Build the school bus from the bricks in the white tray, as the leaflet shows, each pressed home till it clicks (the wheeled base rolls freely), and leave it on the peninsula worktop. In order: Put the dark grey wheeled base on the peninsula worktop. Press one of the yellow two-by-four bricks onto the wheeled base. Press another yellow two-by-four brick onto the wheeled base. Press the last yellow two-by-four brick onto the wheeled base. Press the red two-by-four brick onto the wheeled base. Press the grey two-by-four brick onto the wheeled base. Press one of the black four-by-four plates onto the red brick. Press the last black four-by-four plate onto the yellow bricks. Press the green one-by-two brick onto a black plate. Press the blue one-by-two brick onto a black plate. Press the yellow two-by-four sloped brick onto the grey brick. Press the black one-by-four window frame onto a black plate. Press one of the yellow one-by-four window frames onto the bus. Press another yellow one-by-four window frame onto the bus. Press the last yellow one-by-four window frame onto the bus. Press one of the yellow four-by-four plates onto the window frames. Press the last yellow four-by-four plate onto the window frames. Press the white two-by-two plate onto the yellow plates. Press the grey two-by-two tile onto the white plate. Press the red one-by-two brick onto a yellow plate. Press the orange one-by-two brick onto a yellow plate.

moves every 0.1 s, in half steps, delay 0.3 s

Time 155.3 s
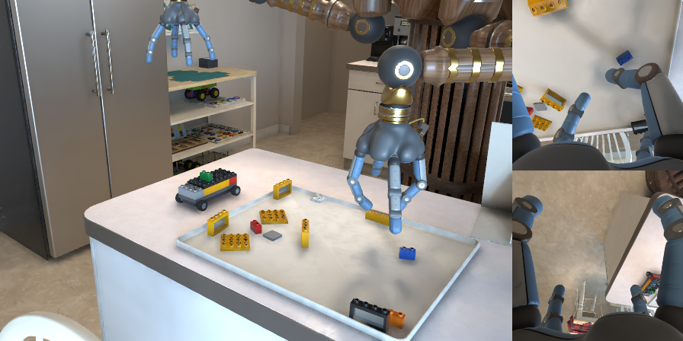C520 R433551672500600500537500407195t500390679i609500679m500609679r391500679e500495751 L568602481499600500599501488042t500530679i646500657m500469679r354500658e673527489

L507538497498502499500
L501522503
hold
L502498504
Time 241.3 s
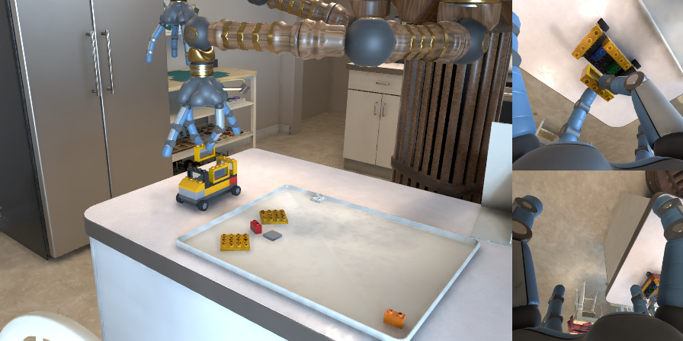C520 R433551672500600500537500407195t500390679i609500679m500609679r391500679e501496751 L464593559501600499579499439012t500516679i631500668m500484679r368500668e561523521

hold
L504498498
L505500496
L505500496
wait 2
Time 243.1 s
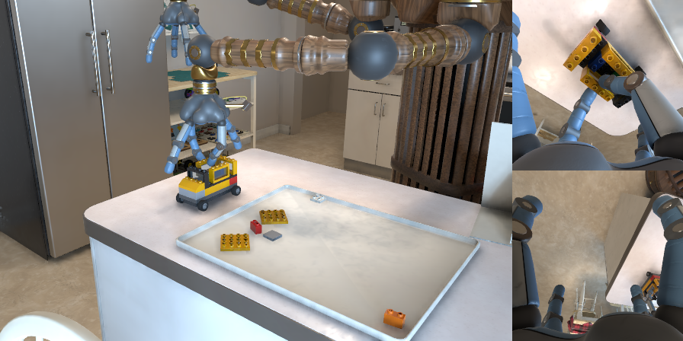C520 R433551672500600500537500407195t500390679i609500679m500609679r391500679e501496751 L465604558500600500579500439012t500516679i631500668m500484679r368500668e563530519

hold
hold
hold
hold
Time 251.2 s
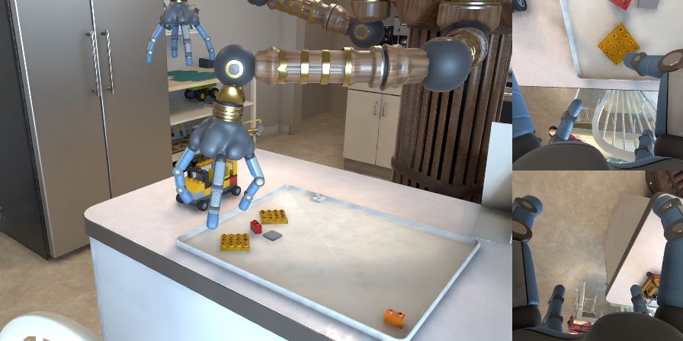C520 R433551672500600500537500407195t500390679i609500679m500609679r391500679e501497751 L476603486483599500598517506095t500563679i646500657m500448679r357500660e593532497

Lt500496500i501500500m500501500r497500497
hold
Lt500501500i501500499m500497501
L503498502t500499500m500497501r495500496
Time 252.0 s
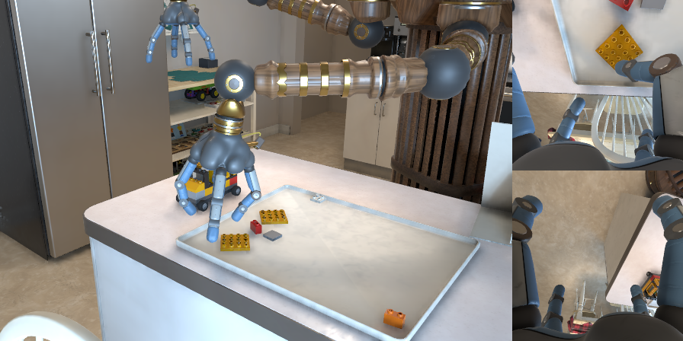C520 R433551672500600500537500407195t500390679i609500679m500609679r391500679e501497751 L476608486483598499598517506075t500549678i646500658m500455678r357500661e593535497

hold
L502520501
L502540501
L502548501
L502544501
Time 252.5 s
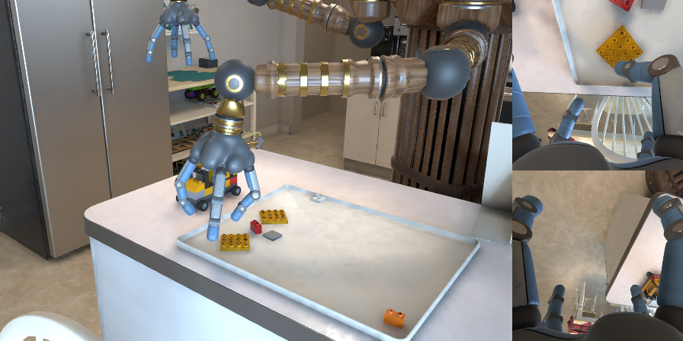C520 R433551672500600500537500407195t500390679i609500679m500609679r391500679e501497751 L476608486483598499598517506076t500548679i646500658m500452679r354500657e593535497

L502532501
L502520501
L492508495e480502513
L482500488
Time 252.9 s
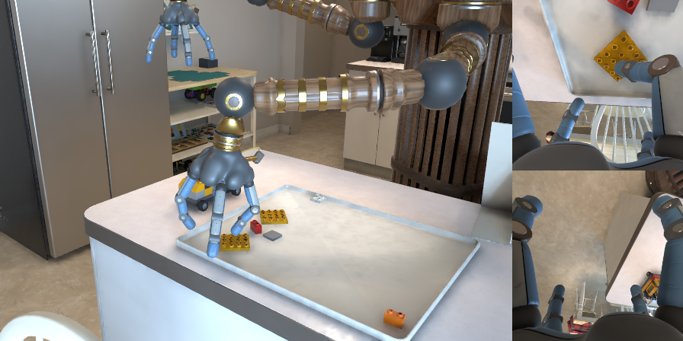C520 R433551672500600500537500407195t500390679i609500679m500609679r391500679e501497751 L476618486483599499598517506076t500548679i646500658m500452679r354500657e593541498

L475500484
L477498485
L485476490
L498454496499502502500
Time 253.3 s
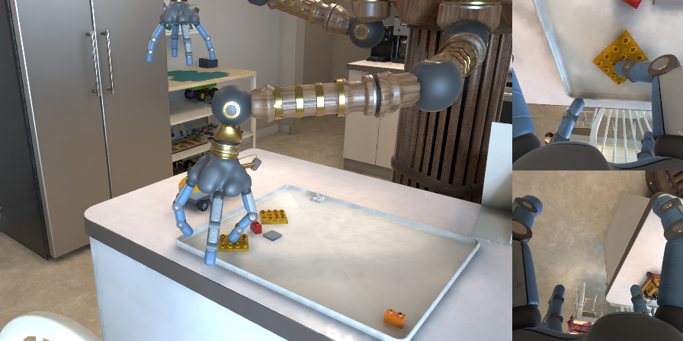C520 R433551672500600500537500407195t500390679i609500679m500609679r391500679e501497751 L475621485483599499598517506076t500548678i646500658m500452679r354500657e590542499

L506444502500512500500
L511452502499522497500t500498500m500503498
L511472502499530497500m500504499r501500501e486484507
L509488501499534497500t500489497i495500504m500516496r505500505
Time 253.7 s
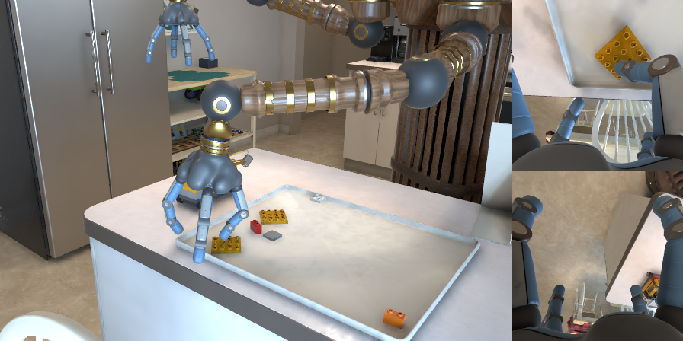C520 R433551672500600500537500407195t500390679i609500679m500609679r391500679e501497751 L470616482483599499598517505076t500548679i646500658m500452679r354500657e586540501

L512498500501536496500t500499500i501500500m500502500r501500500
L511500502501536496500t500501499i501500499m500497500r499500499
L511498502498536496500
L512498503498536496500
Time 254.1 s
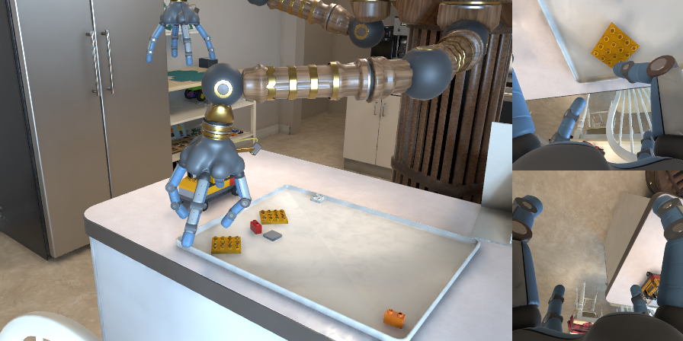C520 R433551672500600500537500407195t500390679i609500679m500609679r391500679e501497751 L472610482485599502598515487070t500546678i646500658m500456678r354500657e586536501

L512500503498536496500
L512500503498536496500e478496512
L512500503498534496500
L511498502498534496500
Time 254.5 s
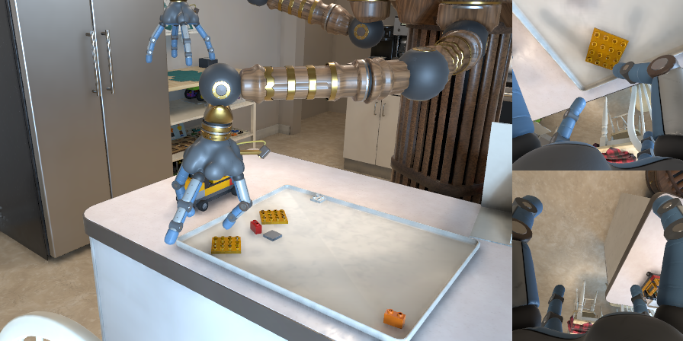C520 R433551672500600500537500407195t500390679i609500679m500609679r391500679e501497751 L474610482489599505590512457069t500544677i646500658m500456677r354500657e585537502

L512500500497536498500
L513500502497536498500
L513500502497536498500
L512498503497536498500
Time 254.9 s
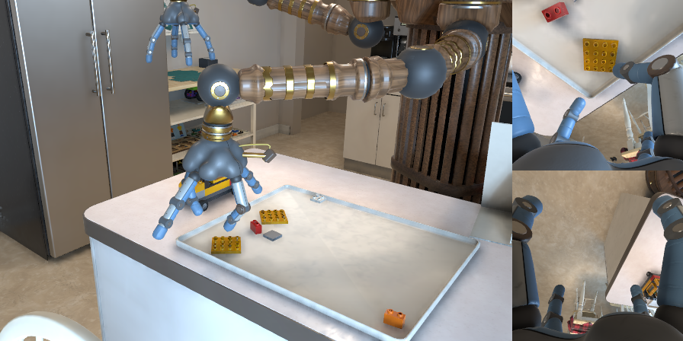C520 R433551672500600500537500407195t500390679i609500679m500609679r391500679e501497751 L476610483494600506575509434069t500545677i646500658m500456677r354500657e583536503

L511500505497534498500e486498507
L511500505497534498500e488496507
L512498503497536498500e491498506
L512498500497536498500e491496506
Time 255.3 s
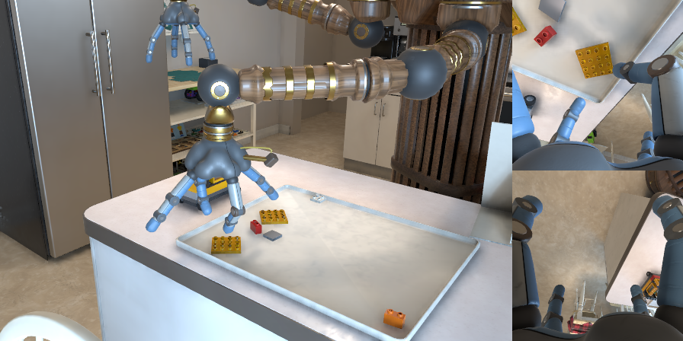C520 R433551672500600500537500407195t500390679i609500679m500609679r391500679e501497751 L479611483497600505553506415069t500545677i646500658m500456677r354500657e584536502

L512500503496534499500e493502503
L512500503496534499500e499504502
L511498502498528499500
L506500502498518499500
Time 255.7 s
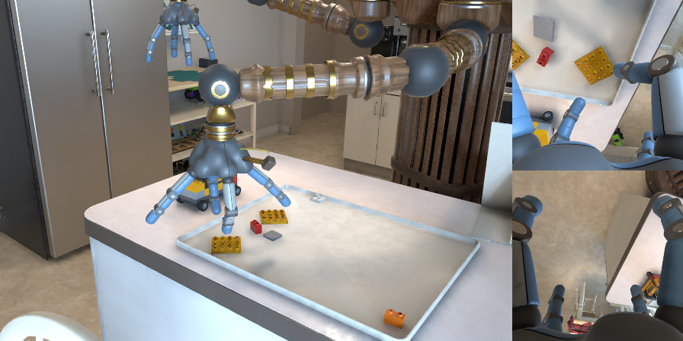C520 R433551672500600500537500407195t500390679i609500679m500609679r391500679e501497751 L481611483499600503528503404069t500545677i646500658m500456677r354500657e584535502

L503498502
L503498502500502500500
hold
hold
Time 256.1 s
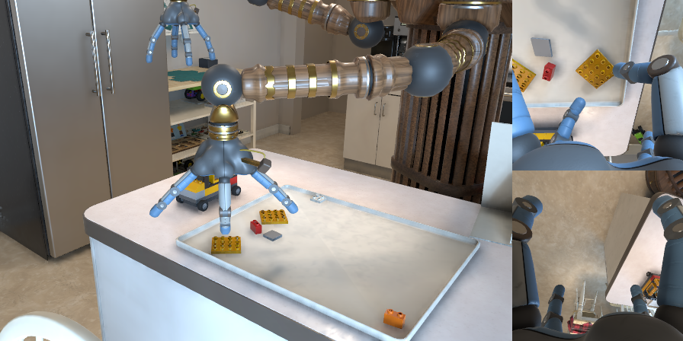C520 R433551672500600500537500407195t500390679i609500679m500609679r391500679e501497751 L482611483500600501508501400069t500545677i646500658m500456677r354500657e586535501

L503520502500494500500
L505542503499490502500
L505550503499492502500
L504548501
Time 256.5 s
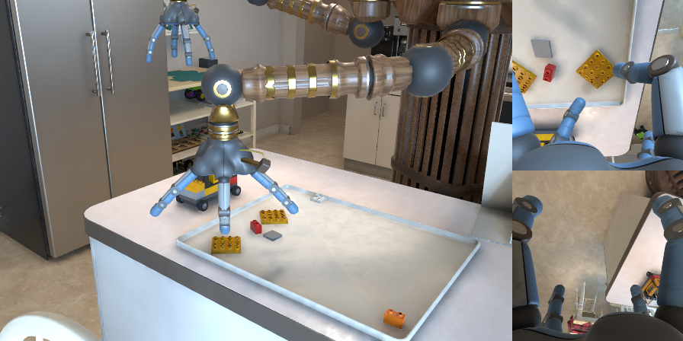C520 R433551672500600500537500407195t500390679i609500679m500609679r391500679e501497751 L482611483500600500506500400069t500545677i646500658m500456677r354500657e586535501

L504538501e482520510
L503528502500500500500t500497496m500503496e486512510
L501514503t500495493m500505493
L501508503t500495494
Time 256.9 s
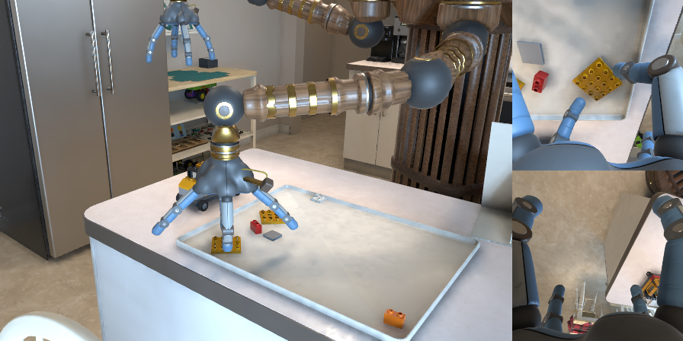C520 R433551672500600500537500407195t500390679i609500679m500609679r391500679e501497751 L483623483500600500511500401069t500545677i646500658m500456677r354500657e586541501

L502506501t500495494m500504494
L503506502t500495493m500505493
Lt500498499m500501499
L502500501t500500503i498500502m500503501r502500502
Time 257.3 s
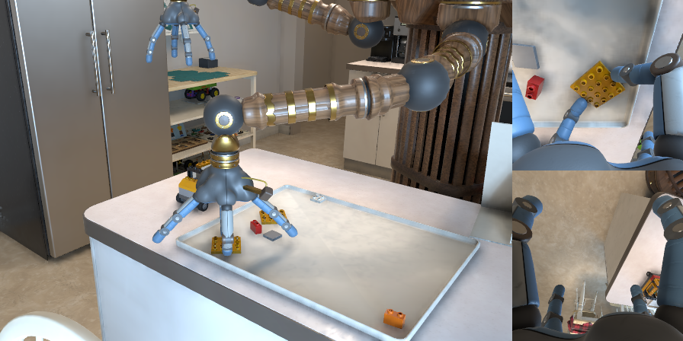C520 R433551672500600500537500407195t500390679i609500679m500609679r391500679e501497751 L483626484500600500512500401060t500540671i646500658m500461671r354500657e586542502

L502498501t500499503i494500505m500504501r507500506
L502498501i492500506r507500506
Lt500498499i492500506r508500506
L502498501t500496497i492500506m500505497r508500506
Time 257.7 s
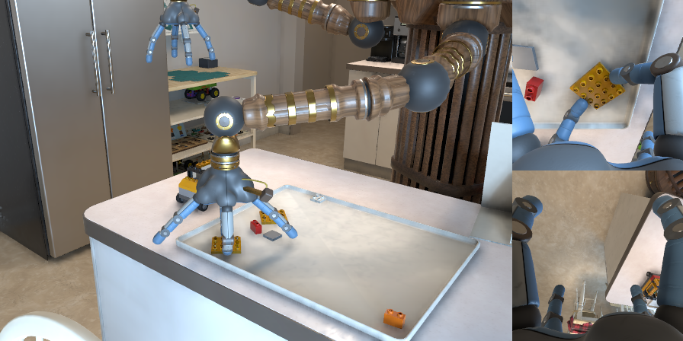C520 R433551672500600500537500407195t500390679i609500679m500609679r391500679e501497751 L483627484500600500511500401055t500537669i645500658m500463668r355500658e586543502

Li493500505r508500506
L502496501i493500505r508500505
Li492500505m500506496r507500504
L503494502t500497498i492500505r507500504
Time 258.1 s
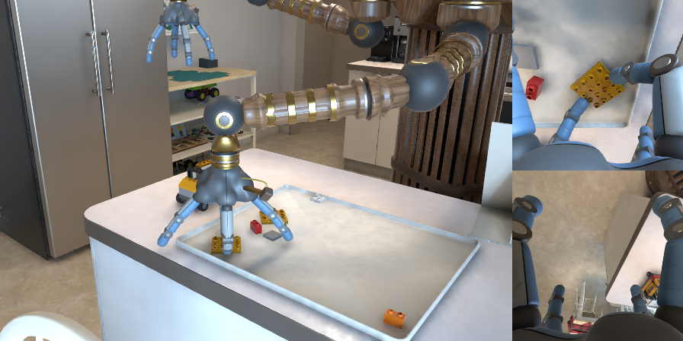C520 R433551672500600500537500407195t500390679i609500679m500609679r391500679e501497751 L483626484500600500511500401052t500536668i635500666m500464668r365500666e586543502

L503494502i492500505r508500505
L503494499t500495497i491500504r509500505
Li493500503
Li495500502m501506497
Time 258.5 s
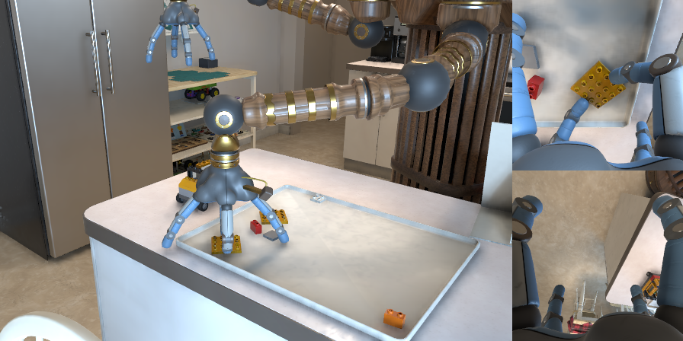C520 R433551672500600500537500407195t500390679i609500679m500609679r391500679e501497751 L483626484500600500511500401052t500536668i625500672m500464667r374500672e586542502

Lr503500501
hold
L503496502
L503490502
L502482501
L502480501
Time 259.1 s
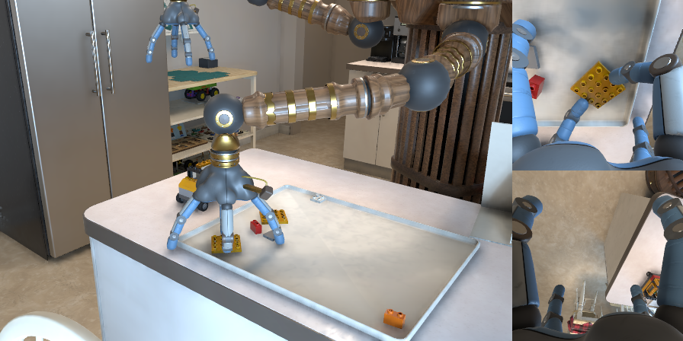C520 R433551672500600500537500407195t500390679i609500679m500609679r391500679e501497751 L483626484500600500511500401053t500536667i617500676m500464667r384500677e586542502

L503478502
L503464502
L502446501
L502420501e491458503
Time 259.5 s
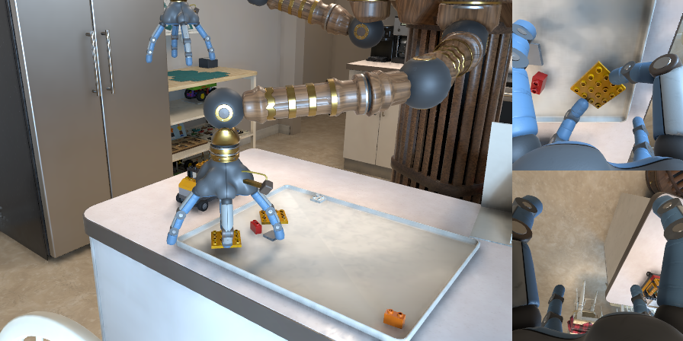C520 R433551672500600500537500407195t500390679i609500679m500609679r391500679e501497751 L483622484500600500511500401053t500536667i617500676m500464667r384500677e586541501

L502404504e488448504
L499406523500494500500e488452507
L497426548500486500500
L493458577500478500500
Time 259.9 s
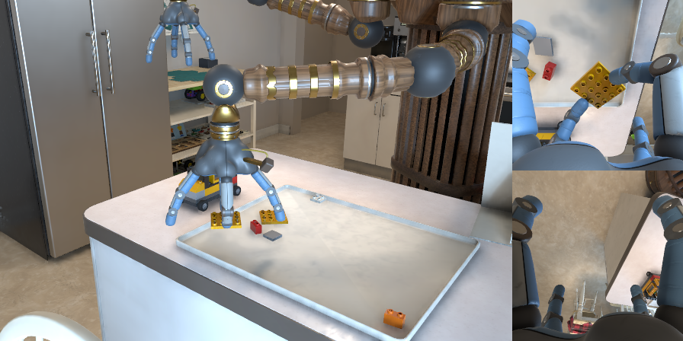C520 R433551672500600500537500407195t500390679i609500679m500609679r391500679e501497751 L483608484500600500512500401053t500536667i617500676m500464667r384500677e587535500

L490486596500472500500e481496511
L489502605501468498500e473502516
L490502608501468498500e468500520
L490502608500470500500e468502520
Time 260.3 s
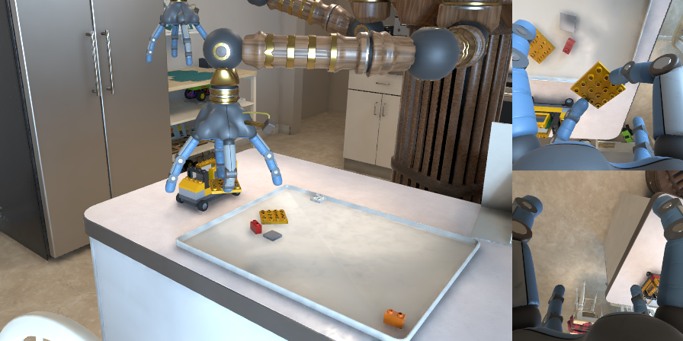C520 R433551672500600500537500407195t500390679i609500679m500609679r391500679e501497751 L482596496499600499524499403053t500536667i617500676m500464667r384500677e588526500

L491500606500470500500e467508521
L489496605502468501500e462502525
L491506606500468500500e456504531
L489500605500470500500e455504533
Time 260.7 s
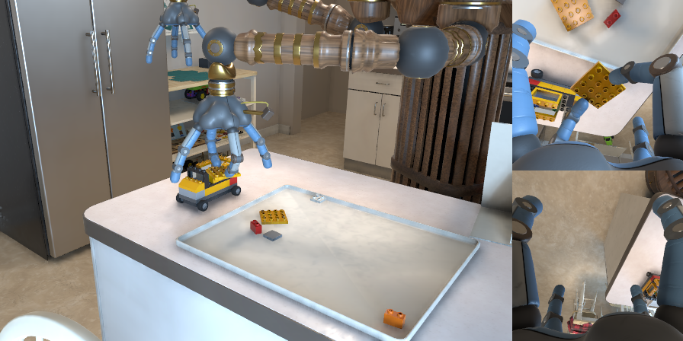C520 R433551672500600500537500407195t500390679i609500679m500609679r391500679e501497751 L479597517500600498544499410053t500536667i617500676m500464667r384500677e583526503

L489498605502470501500e454506534
L492502600502470501500t500495497i499500501m502506497r501500500e455502535
L494506589501474498500
L496512562501482498500
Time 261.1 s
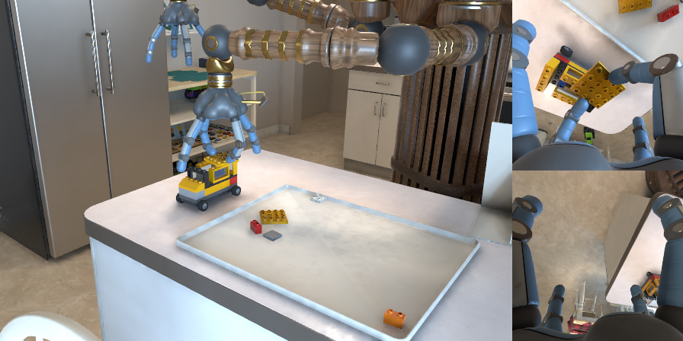C520 R433551672500600500537500407195t500390679i609500679m500609679r391500679e501497751 L476597543500600498567498426053t500536667i617500676m500464667r384500677e576525508

L498520532502490501500
L502516511
hold
hold
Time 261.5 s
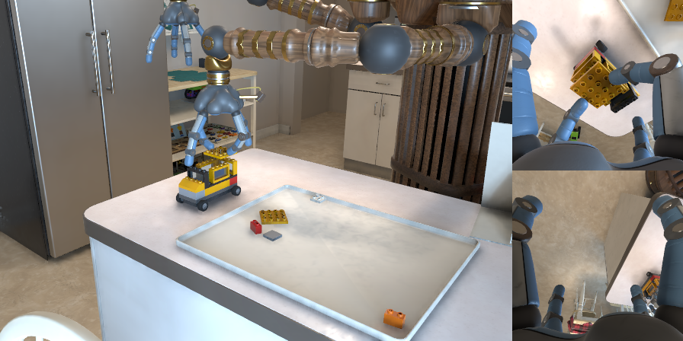C520 R433551672500600500537500407195t500390679i609500679m500609679r391500679e501497751 L474598559501600498578498438053t500536667i616500677m500464667r385500677e568526514

hold
hold
hold
hold
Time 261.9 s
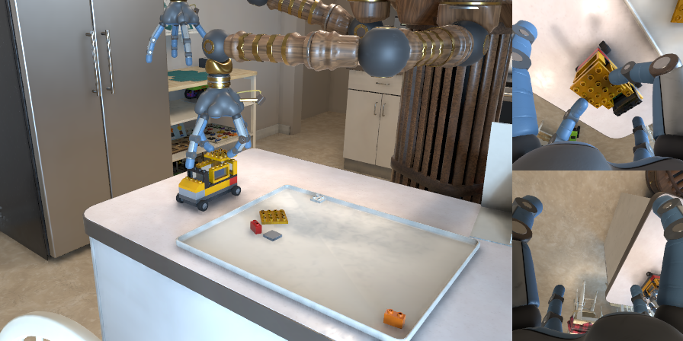C520 R433551672500600500537500407195t500390679i609500679m500609679r391500679e501497751 L474601561500600498579499439053t500536667i616500677m501464667r385500677e568527515

L502500497
hold
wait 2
L503502499500498500500
L504506498
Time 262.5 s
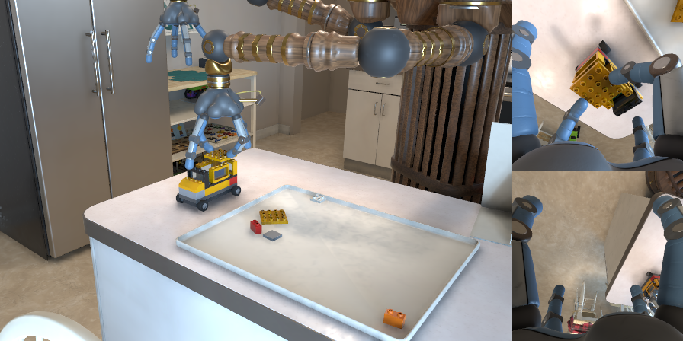C520 R433551672500600500537500407195t500390679i609500679m500609679r391500679e501497751 L474601561500600498579499439053t500536667i616500677m501464667r385500677e568528514

L504508498500498500500
L503504499
L503502499
Lm500505498
L504500501
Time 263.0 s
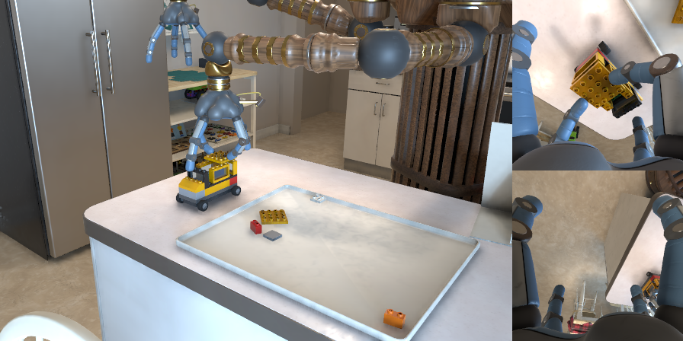C520 R433551672500600500537500407195t500390679i609500679m500609679r391500679e501497751 L474602560501600498580499440053t500536667i616500677m501464667r385500677e568528514

L504502501
hold
hold
hold
